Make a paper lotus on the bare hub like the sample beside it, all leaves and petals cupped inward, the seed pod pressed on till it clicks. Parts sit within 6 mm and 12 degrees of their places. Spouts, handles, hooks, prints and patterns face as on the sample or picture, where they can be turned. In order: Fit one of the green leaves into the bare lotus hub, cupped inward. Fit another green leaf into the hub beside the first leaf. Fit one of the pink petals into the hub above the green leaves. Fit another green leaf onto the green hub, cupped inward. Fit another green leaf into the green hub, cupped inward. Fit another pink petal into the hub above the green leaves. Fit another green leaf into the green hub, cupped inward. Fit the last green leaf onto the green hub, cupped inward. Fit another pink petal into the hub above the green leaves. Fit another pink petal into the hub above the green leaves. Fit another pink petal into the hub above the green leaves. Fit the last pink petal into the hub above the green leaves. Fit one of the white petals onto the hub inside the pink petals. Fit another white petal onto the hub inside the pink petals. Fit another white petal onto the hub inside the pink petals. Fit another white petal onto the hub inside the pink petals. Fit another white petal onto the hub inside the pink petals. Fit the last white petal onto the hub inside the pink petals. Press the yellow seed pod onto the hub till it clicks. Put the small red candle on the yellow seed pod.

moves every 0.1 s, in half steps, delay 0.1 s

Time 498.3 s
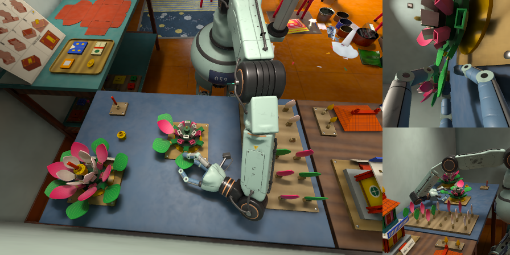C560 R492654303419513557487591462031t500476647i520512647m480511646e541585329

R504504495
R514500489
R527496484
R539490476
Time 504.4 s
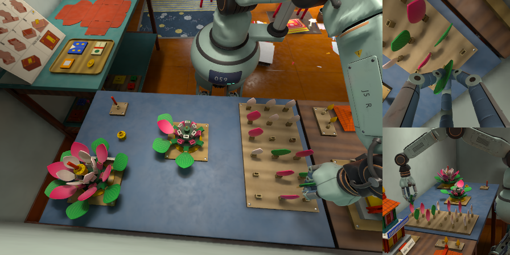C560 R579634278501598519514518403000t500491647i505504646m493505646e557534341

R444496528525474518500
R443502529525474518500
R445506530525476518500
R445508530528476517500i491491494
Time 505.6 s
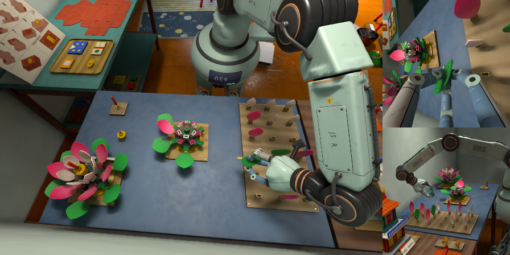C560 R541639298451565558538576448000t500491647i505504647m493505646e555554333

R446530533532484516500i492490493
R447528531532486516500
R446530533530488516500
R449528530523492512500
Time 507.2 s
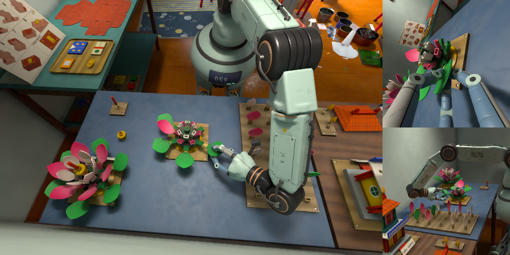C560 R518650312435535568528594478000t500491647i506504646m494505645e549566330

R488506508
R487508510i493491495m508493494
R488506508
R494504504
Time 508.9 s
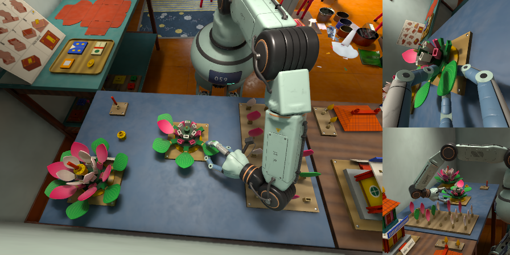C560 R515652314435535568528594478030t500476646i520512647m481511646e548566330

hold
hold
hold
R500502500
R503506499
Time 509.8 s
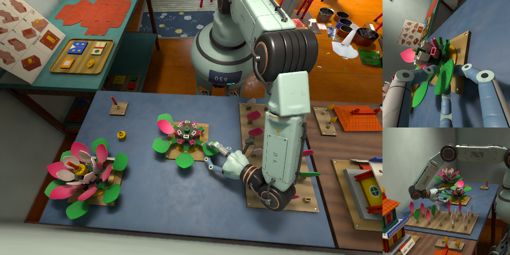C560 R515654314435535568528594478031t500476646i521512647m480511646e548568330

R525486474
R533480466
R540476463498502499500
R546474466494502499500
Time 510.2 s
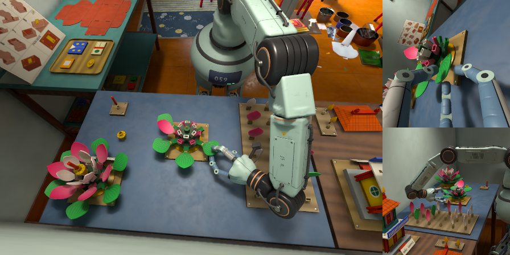C560 R523650306436536568528593477031t500476646i521512647m480511646e552572330

R546472481486508498500
R547470499476514496500
R543470517470516493500
R541468527468518492500
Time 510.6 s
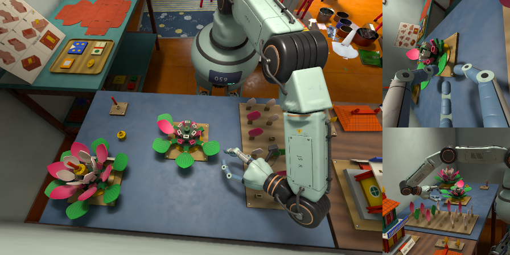C560 R531645305441546567528589464031t500476646i521512647m480511646e555561332

R536468533466520492500
R534468537466520493500
R530470540468518494500
R530470542466518492500
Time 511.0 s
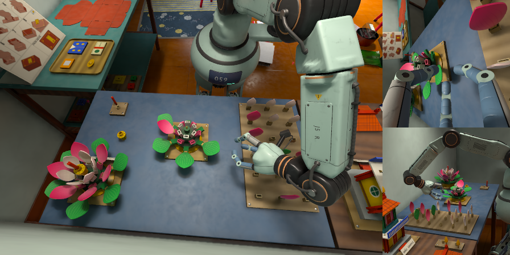C560 R540638313453566559524573437031t500476646i521512647m480511646e554538339

R526472544466520492500
R525472546466520492500
R525476546468518492500
R527476547468518492500
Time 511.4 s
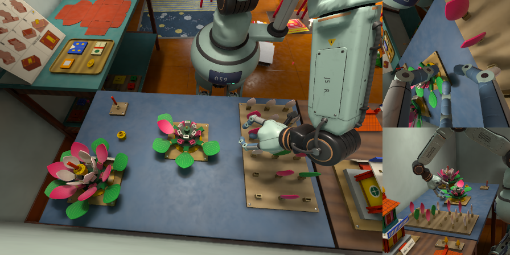C560 R546633321464580548519556419031t500476646i521512647m480512646e553517351

R526480549468518492500
R528484550466518492500
R528488550466518492500
R531492549468518492500
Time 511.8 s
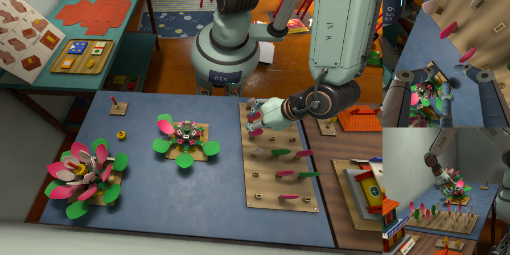C560 R552630332473592530509534406031t500476646i521512647m480512646e551503366

R533500550468520492500
R532508547468518492500
R526520540472516494500
R521532531476514496500
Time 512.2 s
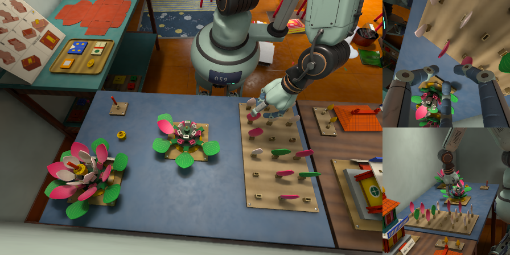C560 R559631341480598510497510401031t500476646i521512647m480512646e551495377

R509548519486508496500
R499560508495502498500
R490562502
R491554500
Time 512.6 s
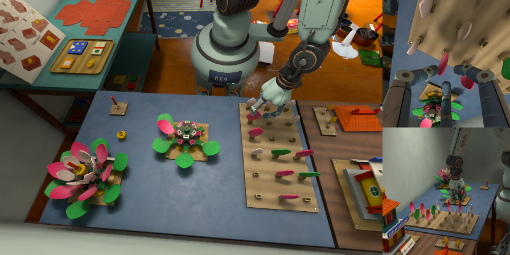C560 R560643345482598502492501400031t500476646i521512647m480512646e555500371

R493540501
R495528502
R497514501
hold
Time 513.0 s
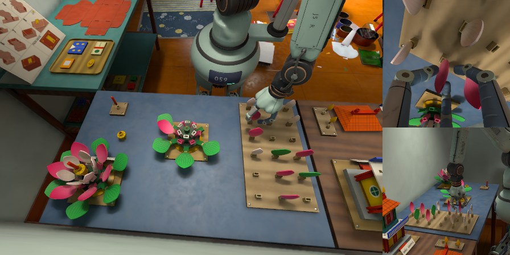C560 R559649345483598502493501400031t500476646i521512647m480512646e556504365

hold
hold
Rt500504500i496497500m504498500
hold
R499500502t500504500i496497500m504498500
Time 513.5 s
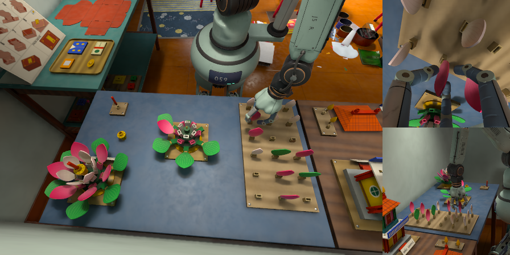C560 R559650345483598502493501400027t500478646i519511647m482511647e556504365

Rt500504500i495497500m504497500
R500500500t500504500i495498500m504497500
Rt500504500i495498500m504497500
Rt500504500i495497500m504498500
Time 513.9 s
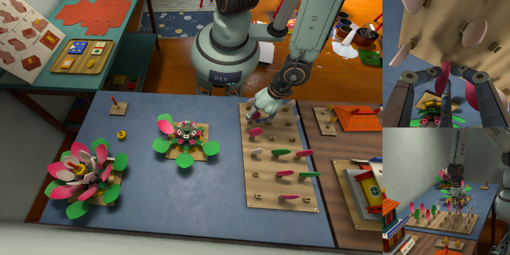C560 R559650345483598502493501400016t500483646i514508647m486508647e556504365

Rt500504500i495497500m504498500
Rt500504501i495497500m505498500
Rt500504501i495497500m505497500
Rt500505500i495497500m505497500
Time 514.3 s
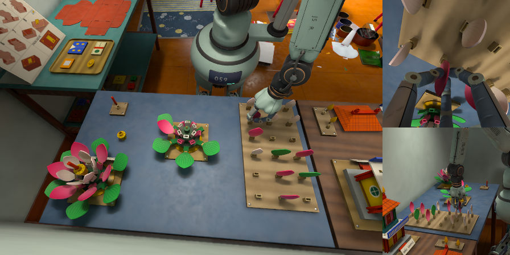C560 R559650345483598502493501400006t500488647i508505647m491505647e556504365

Rt500501499i498498499m505497499
Rt500504498i495497497m504497497
Rt500508496i491494494m508495494
Rt500510495i488493492m511494492
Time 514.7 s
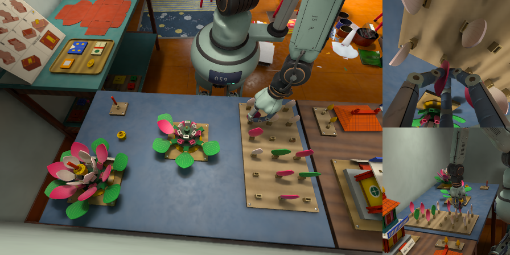C560 R559650345483598502493501400001t500489647i506504647m494504647e556504365

Rm510494493
hold
R500500500
R499500502
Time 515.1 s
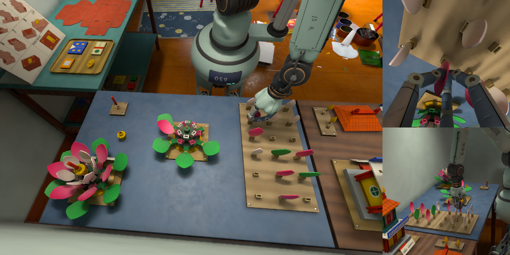C560 R559650345483598502493501400000t500490647i504504646m496504645e556504365

hold
R501500503
hold
R499500502
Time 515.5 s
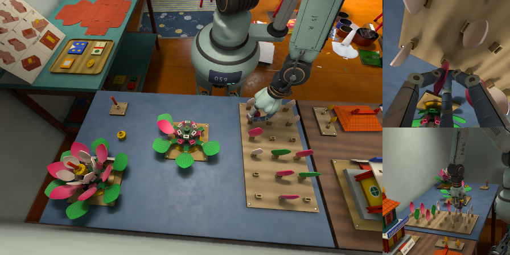C560 R559650346483598502493501400000t500490647i504504646m496504645e556504365

R499500502
R499494502
R502484501
R500470500
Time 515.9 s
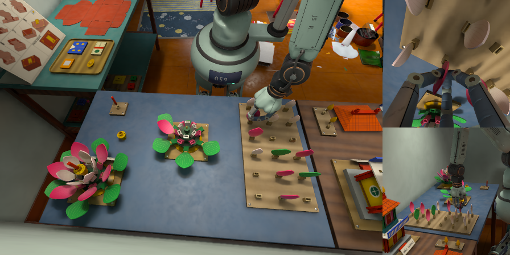C560 R559649346483598502492501400000t500490647i504504646m496504645e556503367

R499460497
R490454489504498500500
R479458478512494503500
R463466464520490504500
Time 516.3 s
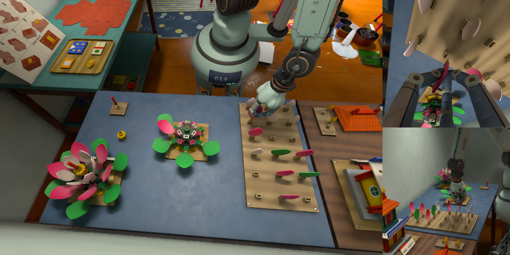C560 R557640345482598504494503400000t500490647i504503646m497504645e552498373

R450476454526486505500
R438484448530482507500
R434492447530480507500
R430498447532480508500
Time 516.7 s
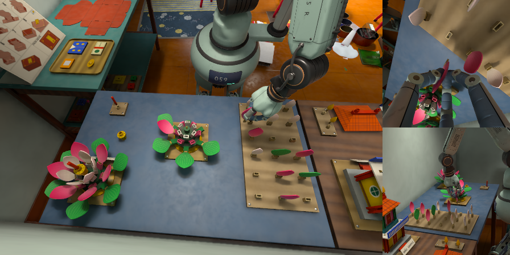C560 R546635335478595521504522403000t500490647i504503646m497503645e547503365

R429502449531480509500
R429504449529480509500
R426504450531480509500
R426506450531480509500
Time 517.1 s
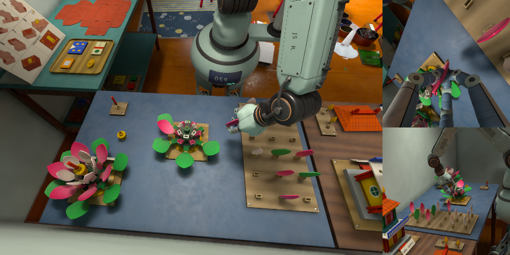C560 R528635323468586540518547414000t500490647i504503646m497503645e543514353

R428506450529478509500
R432504450529480509500
R438502453526482510500
R444502458523484508500
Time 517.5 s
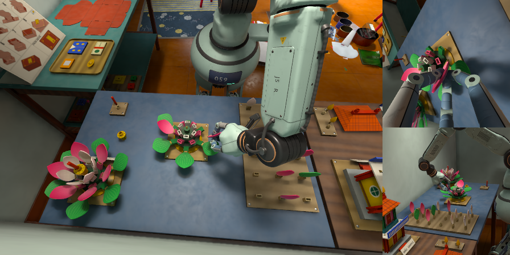C560 R515636314458575551525564427000t500490647i504503646m497503645e539528342

R451500463517486505500
R465502476509492504500
R479506488
R488506497499498502500
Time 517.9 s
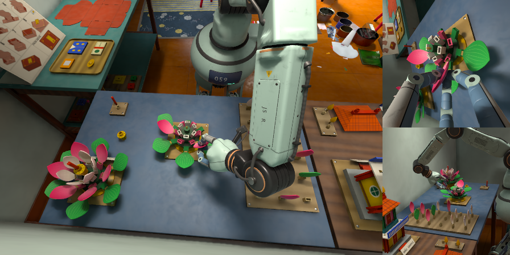C560 R505636308452568556529572437000t500490647i504503646m497503645e536536338

hold
hold
hold
R500504500504504500500
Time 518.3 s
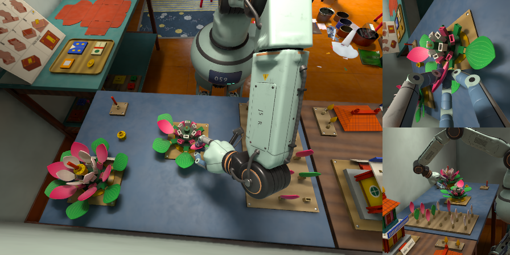C560 R504636307451568555529572437000t500490647i504503646m497503645e536536338

R499508502510506498500
R498510504508506497500
R498508504504504500500
R498508505
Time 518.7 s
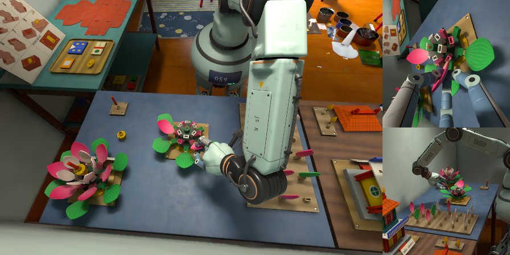C560 R504638308454565560527575440000t500490647i504503646m497503645e535541336

R497510507
R495510506
R494512508
R496514509
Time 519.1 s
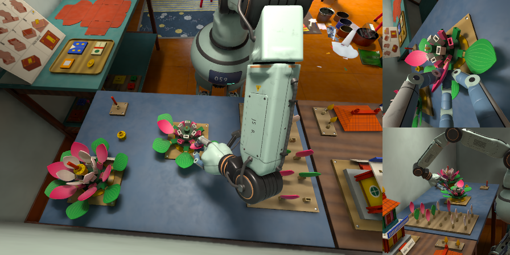C560 R503640310454565561527575440000t500490647i504503646m497503645e535541336

R496514509
R498508505
hold
hold
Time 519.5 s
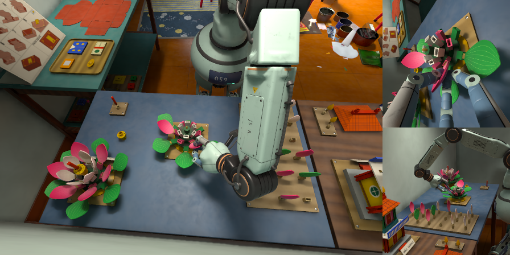C560 R503642311454565561527575440000t500490647i504503646m497503645e534541336

Rt500504498i496497497m504497498
Rt500501500i500499500m500500501
Rt500498500i502501500m498501500
Rt500496500i504502500m496502500
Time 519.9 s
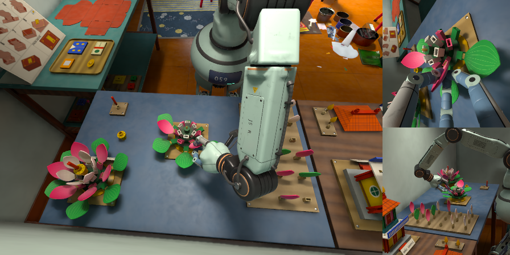C560 R503642311454565561527575440000t500488648i504504646m496504645e534541336

Rt500490499i512506500m489505500
Rt500490499i511506500m489506501
Rt500495500
Ri505502501
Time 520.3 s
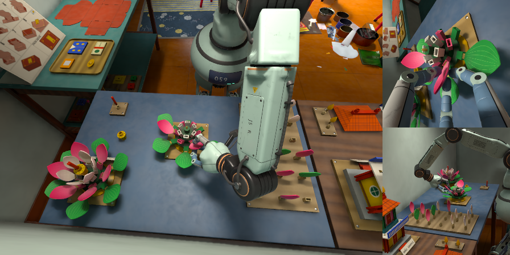C560 R503642311454565561527575440021t500479647i514509646m486509646e534541336

Rt500501500m497501501
R501502498
R502504496
R502506496
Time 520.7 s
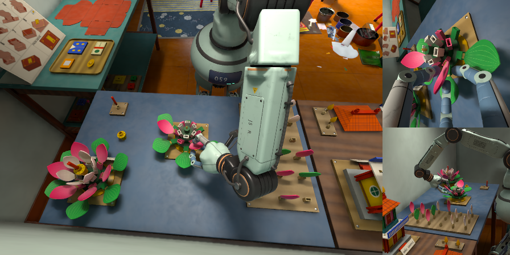C560 R503643311454565561527575440025t500479647i517510646m482510647e534542336

R502500495
R507490490
R514476484
R518464480
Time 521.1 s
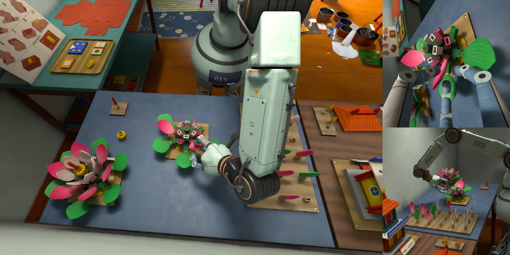C560 R504640308454565561527575440025t500479647i517510646m482510647e535542335

R525454474
R534444467498500499500
R545444468494504495500
R561446470486508492500
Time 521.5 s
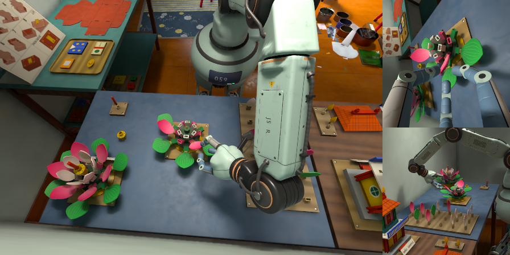C560 R512629302456567560527573438025t500479647i517510646m482510647e539539337

R576456477479512488500
R590462481474516484500
R594470485472518483500
R598476487471520483500
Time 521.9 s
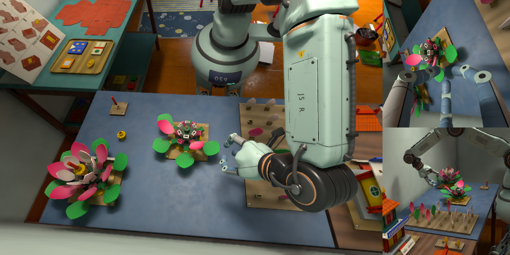C560 R530622297469581550526558423025t500479647i517510646m482510647e543530342

R602482486471522481500
R602488488471522481500
R599496489473520482500
R599502489473520482500
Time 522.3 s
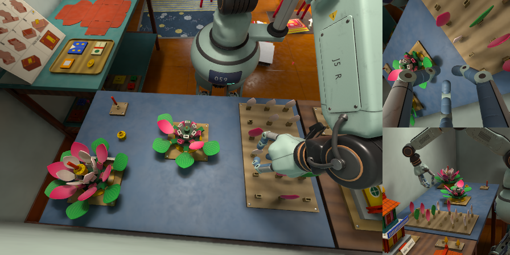C560 R553619294487593535520537409025t500479647i517510646m482510647e548521348

R600510487473522482500
R600518487473524482500
R594528490474524480500
R590538490474524480500
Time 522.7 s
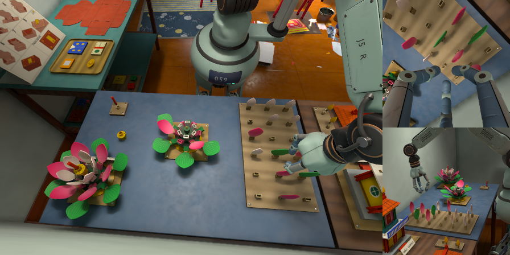C560 R575623291504598517507517402025t500479647i517510646m482510647e553516352

R582548488476522480500
R570560490479520484500
R552570492485514489500
R533576495492508492500
